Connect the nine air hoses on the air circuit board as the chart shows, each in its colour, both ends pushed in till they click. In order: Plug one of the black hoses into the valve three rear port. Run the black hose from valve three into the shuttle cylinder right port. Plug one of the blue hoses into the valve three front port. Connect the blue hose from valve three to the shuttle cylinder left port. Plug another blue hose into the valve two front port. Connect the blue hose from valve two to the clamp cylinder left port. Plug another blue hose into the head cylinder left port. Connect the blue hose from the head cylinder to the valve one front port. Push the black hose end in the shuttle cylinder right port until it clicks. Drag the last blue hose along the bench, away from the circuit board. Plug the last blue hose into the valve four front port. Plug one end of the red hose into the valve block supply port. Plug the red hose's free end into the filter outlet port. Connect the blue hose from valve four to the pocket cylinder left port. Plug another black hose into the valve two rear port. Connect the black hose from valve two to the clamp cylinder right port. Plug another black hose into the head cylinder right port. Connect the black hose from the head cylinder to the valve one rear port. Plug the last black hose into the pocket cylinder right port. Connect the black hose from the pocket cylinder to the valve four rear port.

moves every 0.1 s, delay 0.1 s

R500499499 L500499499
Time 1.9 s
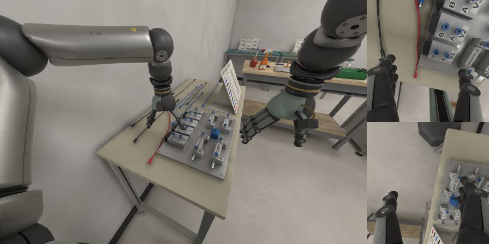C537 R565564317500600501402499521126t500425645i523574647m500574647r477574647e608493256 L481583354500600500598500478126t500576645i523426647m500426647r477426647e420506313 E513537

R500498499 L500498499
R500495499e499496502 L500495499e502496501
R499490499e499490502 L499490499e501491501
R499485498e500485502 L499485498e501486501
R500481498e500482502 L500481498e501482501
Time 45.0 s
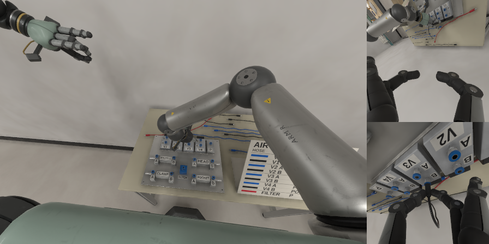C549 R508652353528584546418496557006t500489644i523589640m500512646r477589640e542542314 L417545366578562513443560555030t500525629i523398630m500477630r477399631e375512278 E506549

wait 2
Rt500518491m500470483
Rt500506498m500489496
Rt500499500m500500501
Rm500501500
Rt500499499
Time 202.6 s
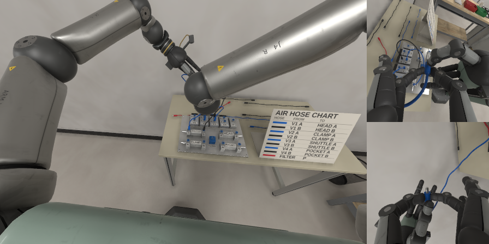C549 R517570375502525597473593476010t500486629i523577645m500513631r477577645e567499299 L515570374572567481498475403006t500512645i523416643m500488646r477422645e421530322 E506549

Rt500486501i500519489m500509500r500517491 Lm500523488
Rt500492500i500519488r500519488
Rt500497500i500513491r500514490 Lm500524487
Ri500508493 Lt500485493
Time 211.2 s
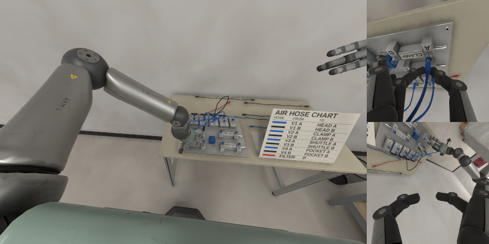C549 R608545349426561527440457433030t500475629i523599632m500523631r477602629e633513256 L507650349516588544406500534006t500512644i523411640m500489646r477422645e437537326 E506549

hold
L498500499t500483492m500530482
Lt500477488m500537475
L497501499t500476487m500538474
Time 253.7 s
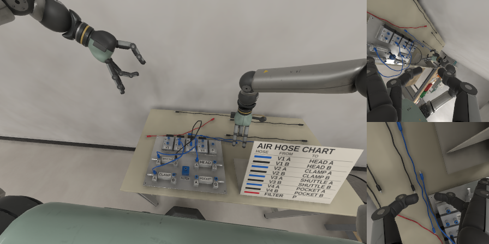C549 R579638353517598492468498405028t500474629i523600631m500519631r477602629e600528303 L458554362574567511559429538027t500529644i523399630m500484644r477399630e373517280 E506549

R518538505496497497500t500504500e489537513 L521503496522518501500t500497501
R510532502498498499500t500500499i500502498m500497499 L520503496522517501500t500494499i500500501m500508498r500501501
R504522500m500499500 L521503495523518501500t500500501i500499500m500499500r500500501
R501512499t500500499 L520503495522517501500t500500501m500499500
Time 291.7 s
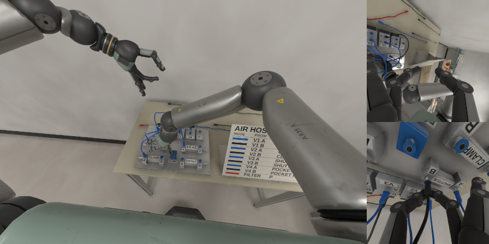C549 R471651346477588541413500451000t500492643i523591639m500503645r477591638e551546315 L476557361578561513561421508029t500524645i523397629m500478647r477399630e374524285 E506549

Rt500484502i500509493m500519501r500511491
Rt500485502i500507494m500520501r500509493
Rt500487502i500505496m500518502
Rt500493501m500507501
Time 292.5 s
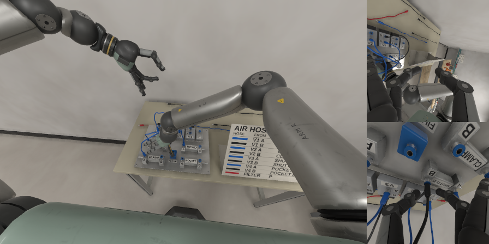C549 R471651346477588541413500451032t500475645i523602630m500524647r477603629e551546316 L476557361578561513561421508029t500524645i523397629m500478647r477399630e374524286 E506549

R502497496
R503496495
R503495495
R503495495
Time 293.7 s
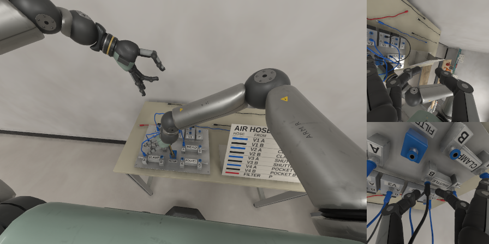C549 R472649344477588541413500451031t500475645i523601630m500523647r477603629e552544316 L476557361578561513561421508029t500524645i523397629m500478647r477399630e374524286 E506549

R499502503
R499502503
hold
hold
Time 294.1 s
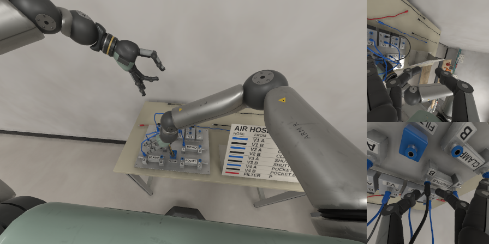C549 R471650345477588541413500451031t500475645i523601630m500523647r477603629e551545316 L476557361578561513561421508029t500524645i523397629m500478647r477399630e374524286 E506549

R501499499t500501500m500498500
Rt500504500m500495500
hold
Rt500504500m500495500
Rt500504500m500495500
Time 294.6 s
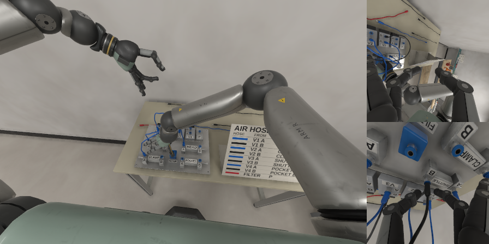C549 R471651345477588541413500451024t500478645i523601630m500519647r477603629e551546316 L476557361578561513561421508029t500524645i523397629m500478647r477399630e374524286 E506549

Rt500504500m500495500
Rt500504500m500495500
Rt500504500m500495500
Rt500504500m500495500
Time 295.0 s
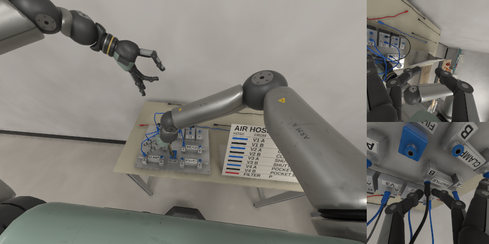C549 R471651345477588541413500451014t500482645i523601630m500514647r477603629e551546316 L476557361578561513561421508029t500524645i523397629m500478647r477399630e374524286 E506549

Rt500504500m500495500
Rt500504501m500499500
Rt500501499i500501499m500496498
Rt500506497i500499501m500488494r500497502
Rt500511495i500496503m500479490r500494505
Rt500514494i500493506m500477488r500494505
Rt500514494i500493506m500477489r500494505
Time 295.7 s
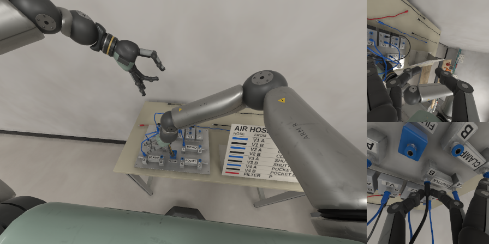C549 R471651345477588541413500451007t500486644i523600632m500510646r477600631e551546316 L476557361578561513561421508029t500524645i523397629m500478647r477399630e374524286 E506549

Ri500494505r500494505
Rt500514493i500494504m500477488r500493505
Rt500515493r500493505
Rt500518491i500497502m500472484r500493504
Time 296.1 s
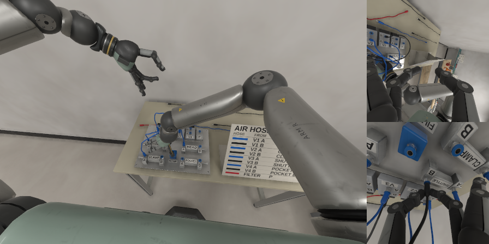C549 R471651345477588541413500451006t500486644i523592638m500509646r477593637e551546316 L476557361578561513561421508029t500524645i523397629m500478647r477399630e374524286 E506549

Rt500523488m500465477r500493504
Rt500524487m500464476
R501500499r500494503
R501503498m500464476r500495503
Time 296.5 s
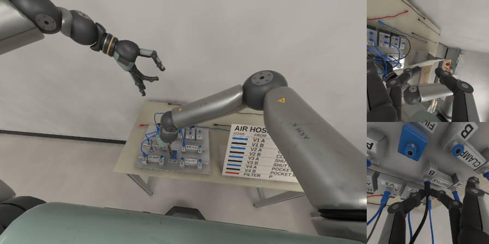C549 R471651345477588541413500451005t500487644i523586642m500509646r477585642e551546316 L476557361578561513561421508029t500524645i523397629m500478647r477399630e374524286 E506549

R501506498r500495502
R501509498r500496502
R502509498
R502508498
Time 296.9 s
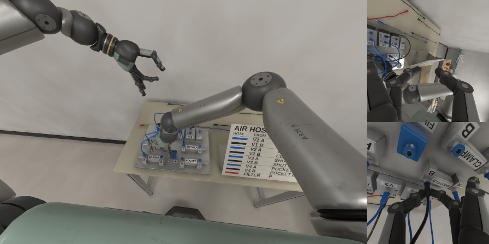C549 R471652346477588541413500451004t500487643i523587642m500509646r477579644e551547316 L476557361578561513561421508029t500524645i523397629m500478647r477399630e374524287 E506549

R502505498
R502502497
R502500497
R502498498
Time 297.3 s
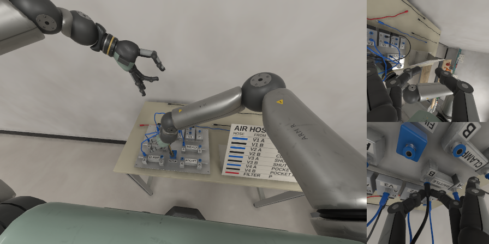C549 R471652346477588541413500451004t500488643i523587641m500509646r477578645e551547316 L476558361578561513561421508029t500524645i523397629m500478647r477399630e374524287 E506549

hold
hold
Rt500517491i500501499m500471483
Rt500506498i500501500m500489496
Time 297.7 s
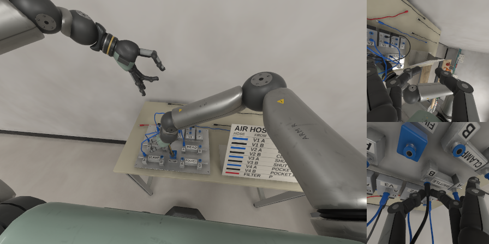C549 R471652346477588541413500451004t500487643i523587641m500509646r477578645e551547316 L476557361578561513561421508029t500524645i523397629m500478647r477399630e374524286 E506549

Rt500499500m500500501
Ri500501499m500501500
R501499498
Rt500500499i500499501m500500499
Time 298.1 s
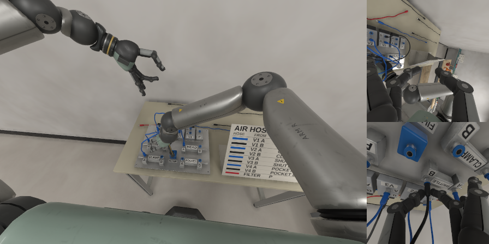C549 R471651346477588541413500451009t500486644i523586641m500512647r477578645e551546316 L476557361578561513561421508029t500524645i523397629m500478647r477399630e374524286 E506549

Rt500497500i500498502m500501499
Rt500493500i500505497m500508499r500508496
Rt500490500i500509494m500509499r500514492
Rt500493501i500511492m500507500r500517489
R501499499t500497501i500507495m500503501r500516489
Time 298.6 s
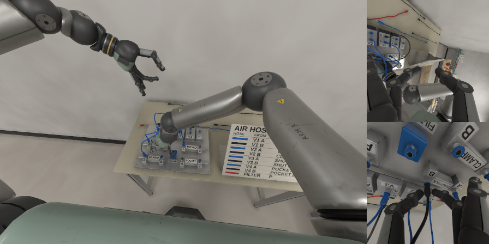C549 R471651345477588541413500451019t500480644i523590640m500517646r477584642e551546316 L476557361578561513561421508029t500524645i523397629m500478647r477399630e374524286 E506549

R502498497t500501501r500512491
R504496494i500504497
R507493489i500504496r500504497e503493500
R509492484i500504496e504492500
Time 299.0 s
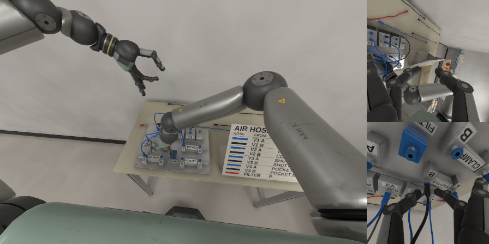C549 R472651344477588541413500451025t500478645i523596635m500521647r477600631e552546316 L476557361578561513561421508029t500524645i523397629m500478647r477399630e374524286 E506549

R509491479i500504497e505493500
R509491475i500508493e504494500
R509492472i500508493e503495500
R510493469i500504496e501493499
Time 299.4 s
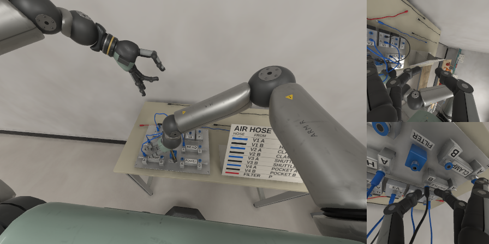C549 R475648336477588541413500451024t500479645i523598633m500521647r477602629e554542316 L476558361578561513561421508029t500524645i523397629m500478647r477399630e374524286 E506549

R510492468i500501499e500493499
R510493468
R509492470i500503497
R509493472i500503497
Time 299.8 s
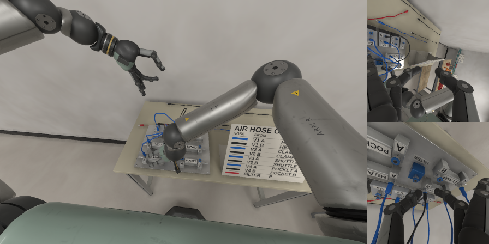C549 R479645323477588541413500451024t500479645i523600631m500521647r477602629e554539316 L476557361578561513561421508029t500524645i523397629m500478647r477399630e374524286 E506549

R507494479
R505497485
Ri500503497
R501499497
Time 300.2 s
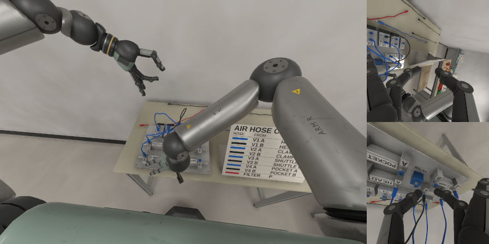C549 R482642315477588541413500451024t500479645i523600631m500521647r477602629e553538316 L476557361578561513561421508029t500524645i523397629m500478647r477399630e374524287 E506549

hold
hold
R501491498
R501481498
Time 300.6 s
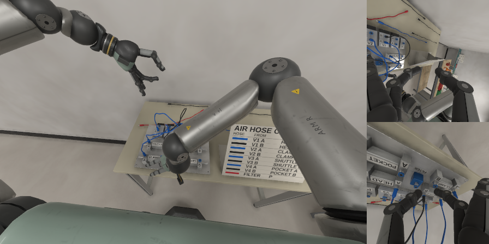C549 R482642314477588541413500451024t500479645i523600631m500521647r477602629e553538315 L476557361578561513561421508029t500524645i523397629m500478647r477399630e374524286 E506549

R501466499e505474495
R501453500e509464492
R501443499e513459489
R501438499
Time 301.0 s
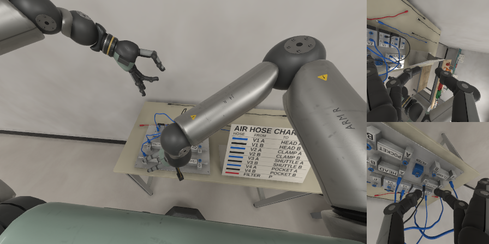C549 R482626313477588541413500450024t500479645i523600631m500521647r477602629e555528313 L476558361578561513561421508029t500524645i523397629m500478647r477399630e374524286 E506549

R501435500
R501437499e517460480
R500441499e514454473
R500447499e512460473
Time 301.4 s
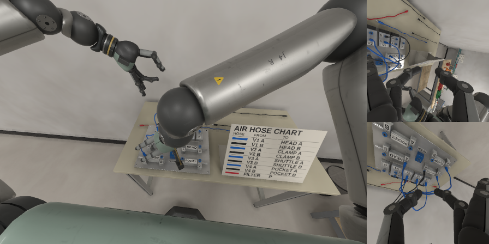C549 R482602313477588541413500450024t500479645i523600631m500521647r477602629e562510306 L476558361578561513561421508029t500524645i523397629m500478647r477399630e374524286 E506549

R500460499
R500475499
R501489500
hold
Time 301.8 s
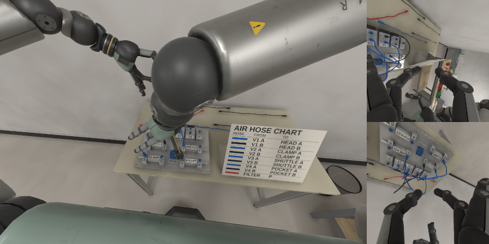C549 R482584314477588540413500450024t500479645i523600631m500521647r477602629e567497298 L476557361578561513561421508029t500524645i523397629m500478647r477399630e374524287 E506549

hold
R501499499
hold
R501499498 B505497500
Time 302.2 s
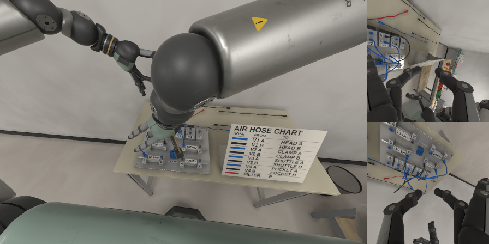C549 R482584314477589540413500450024t500479645i523600631m500521647r477602629e567497298 L476558361578561513561421508029t500524645i523397629m500478647r477399630e374524286 E506549

B515492500
B526486500
B536482500
B543478499
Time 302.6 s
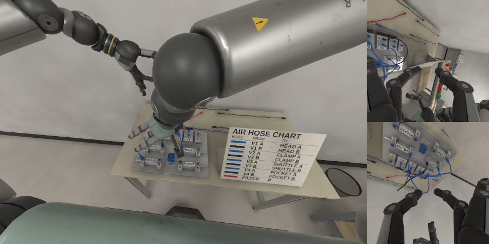C549 R483584315477588541413500450024t500479645i523600631m500521647r477602629e568498298 L476557362578561514561421508029t500524645i523397629m500478647r477399630e375524287 E506549

B548476499
B550474500
B549475500
B545477500
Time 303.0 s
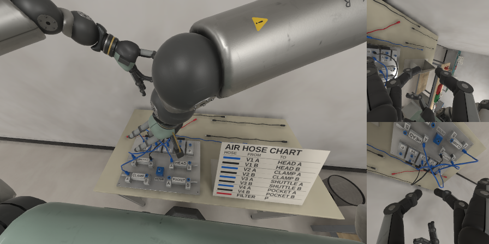C549 R482584314477589540413500450024t500479645i523600631m500521647r477602629e566497295 L476558361578561513561421508029t500524645i523397629m500478647r477399630e373524284 E506549

B541479500
B533483500
B523488500
B512494500
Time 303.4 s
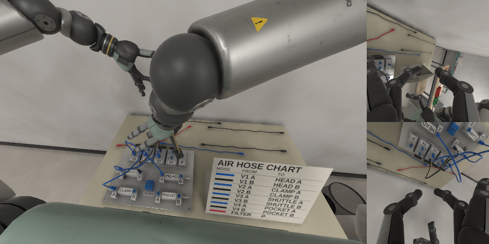C549 R482584313477589540413500450024t500479645i523600631m500521647r477602629e565497295 L475558361578561513561421508029t500524645i523397629m500478647r477399630e372524284 E506549

hold
hold
hold
hold
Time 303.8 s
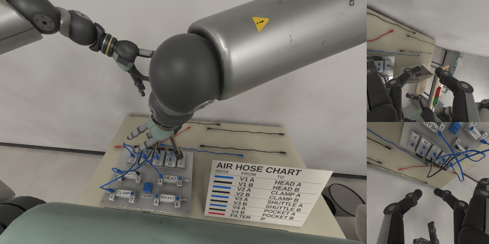C549 R482584313477588541413500450024t500479645i523600631m500521647r477602629e567497298 L476557361578561514561421508029t500524645i523397629m500478647r477399630e374524286 E506549

hold
hold
hold
hold
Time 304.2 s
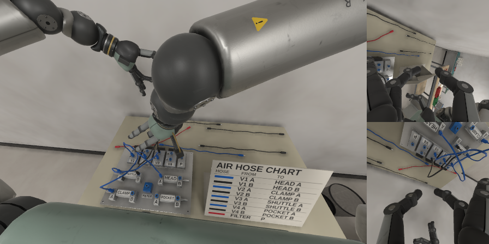C549 R482584314477589540413500450024t500479645i523600631m500521647r477602629e567497297 L476558361578561513561421508029t500524645i523397629m500478647r477399630e374524286 E506549

hold
Rt500497501m500502501 L501499498
Rt500484505m500515504
Rt500468505m500534504
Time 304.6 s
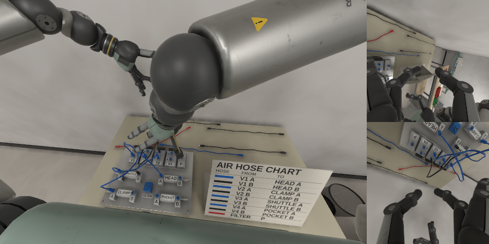C549 R482584314477588540413500450026t500478645i523600631m500521647r477602629e567497298 L476558361578561513561421508029t500524645i523397629m500478647r477399630e374524287 E506549

Rt500454501m500544500
Rt500457496m500540496
R501499498t500471495
hold
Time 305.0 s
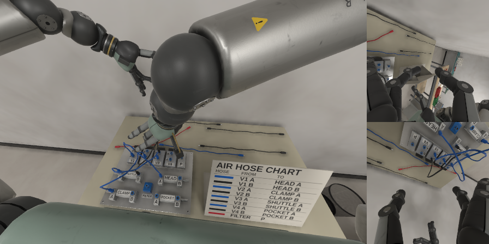C549 R482584314477589540413500450114t500435648i523600631m500566649r477602629e567497298 L476558361578561513561421508029t500524645i523397629m500478647r477399630e374524287 E506549

Rt500493497
hold
R504501501t500501499i500502498m500497500 L501499499498499500500
R510504504500498499500t500505500m500494500 L501499498496497499500
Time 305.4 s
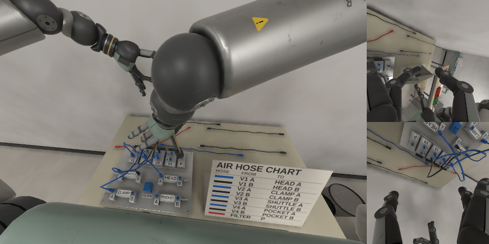C549 R482584314477588540413500450126t500426645i523600631m500573647r477602629e567497298 L476558361578561513561421509029t500524645i523397629m500478647r477399630e374524287 E506549

R520510509500496498500t500509500m500491500 L501499498491493499500
R532516515499494497500t500511499m500490499 L501499498485488498500
R541521520499492495500t500510499m500490499 L502499499481485497500
R547524523499491494500t500508499m500490499 L502500499479483497500
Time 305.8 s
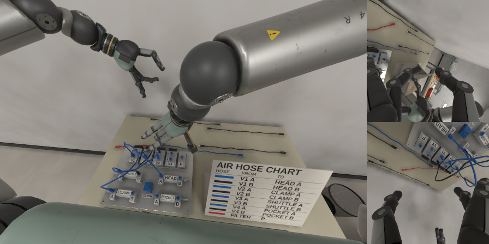C549 R492589320478590538417503444109t500436645i523600632m500562647r477602629e576501300 L476558361578561513556423530029t500524645i523397629m500478647r477399630e375525287 E506549

R549526522499490494500t500506500m500490500e543522498 L501499498478482496500
R549526519498490494500t500506500m500489500e543522494 L500499497477482496500
R549526515498489494500t500506500m500488499e540522492 L500498497477482496500
R550527512497489493500t500508500m500488494 L500498498477482496500
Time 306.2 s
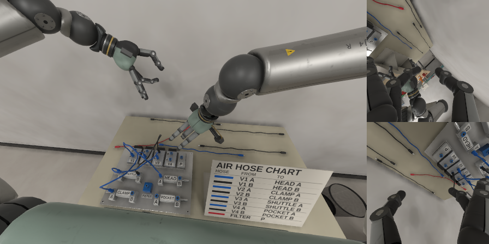C549 R512601329481592533427509433089t500443645i523600632m500550646r477602629e594511299 L475558361578561513539436567029t500524645i523397629m500478647r477399630e374526287 E506549

R551527510497489493500t500508500m500488490 L501499498477482496500
R551528507497489494500t500509500m500489486 L501500498477482497500
R549527506496489494500t500509497m500490489 L501499498477482497500
R549527506496488493500t500509494m500490494e523515487 L501499498477482496500
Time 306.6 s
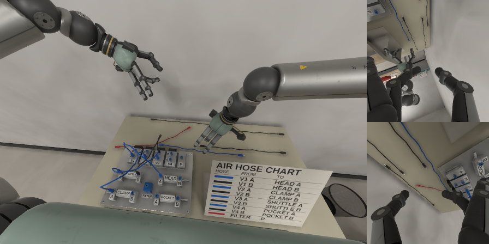C549 R535614334485595526440512421065t500451645i523600632m500534635r477602629e610521294 L475558361577562513514463592029t500524645i523397629m500478647r477399630e373528288 E506549

R549527506495488494500t500509491m500490498e520513487 L500499498478483496500
R550527505494487494500t500509488m500490499e518513488 L499499498477482496500
R550528503494487494500t500510488m500494499e514513491 L500499498477482496500
R551529499494487494500t500510492m500495500e512513492 L500499498477482496500
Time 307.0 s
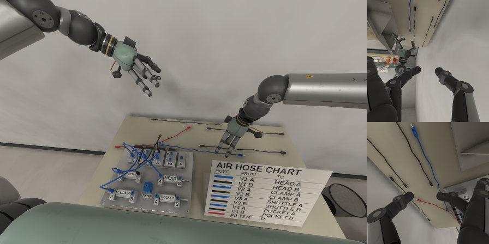C549 R556626337490598515457510410042t500463635i523600632m500523631r477602629e620527288 L475557361578562513486497599029t500524645i523397629m500478647r477399630e373529289 E506549

R550529495493486495500t500508496m500497500e510512493 L501499499478482496500
R550528491492486496500t500507499e510516493 L500499498477482496500
R547528489492486496500t500506500e510520494 L500499498477482496500
R542530487492487497500t500507501e506520498 L500499498477482497500
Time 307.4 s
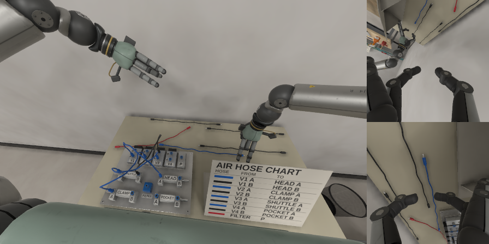C549 R575637335494600505475503403030t500472628i523600632m500519631r477602629e626533284 L475557360578561513464527589029t500524645i523397629m500478647r477399630e373531289 E506549

R534531489493490497500t500505500e504521501 L500499498477482497500
R522531493496493498500t500504500e502523503 L500499498477482496500
R512527495498496499500t500500499m500496499 L499500498477482496500
R504519497t500500499m500499500 L499499498478482496500
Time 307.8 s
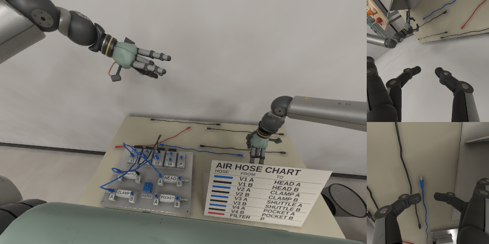C549 R591653331499600493491493401023t500478629i523600632m500519631r477602629e628543283 L475558360578562513443559557029t500524645i523397629m500478647r477399630e373532290 E506549

R500511498 L499499498478482496500
Rt500501500i500504496m500502500 L499499498478482496500
L499499498477482496500e501500501
Rm500501500 L500499498477482496500
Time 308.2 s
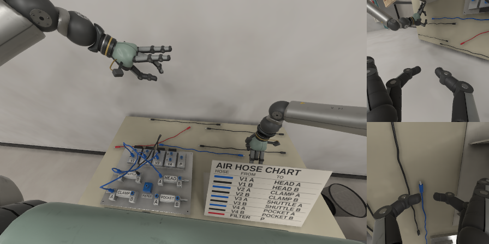C549 R591657331499600493491493401023t500478628i523600632m500518630r477602629e628546284 L475558360578562513437576517029t500524645i523397629m500478647r477399630e373534290 E506549

Ri500503498 L500499498477482496500
Rt500501500 L500499498477481496500
Ri500503497 L500499499477481496500
Ri500501499 L500499498477482496500
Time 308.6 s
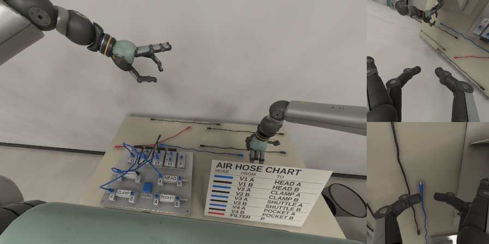C549 R591657331499600493491493401023t500479629i523601630m500519630r477602629e628546283 L475557360578562514443578473029t500524645i523397629m500478647r477399630e373534290 E506549

Ri500501499 L500499498478483496500
L500499498479483496500
L500499498484487497500
L499500498489491498500
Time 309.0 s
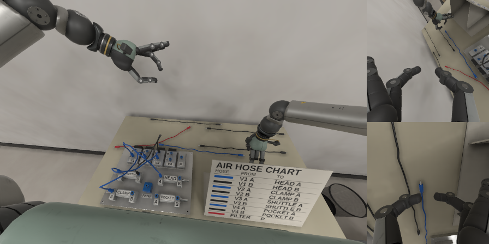C549 R591657331499600493491493401022t500479629i523603629m500519630r477602629e628546283 L475557360578562513457568440029t500524645i523397629m500478647r477399630e373535291 E506549

L499499499494495499500
hold
hold
L501499498500500500500
hold
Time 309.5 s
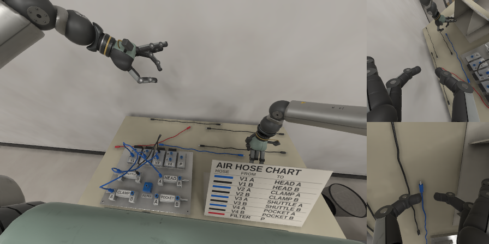C549 R591657331499600493491493401022t500479629i523603629m500519630r477602629e628546283 L474557360578562513464561429029t500524645i523397629m500478647r477399630e373536291 E506549

R499499500
hold
hold
hold
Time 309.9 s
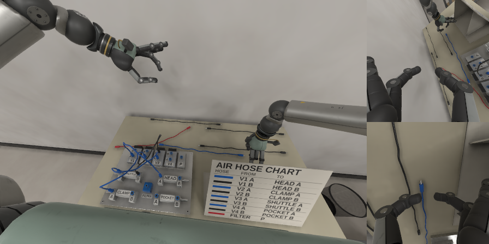C549 R591657331499600493491493401022t500479629i523603629m500519630r477602629e628545284 L475557360578562513464561429029t500524645i523397629m500478647r477399630e373536291 E506549

R499505500
R498511503500501500500
R496518506500502500500
R495522508500502500500
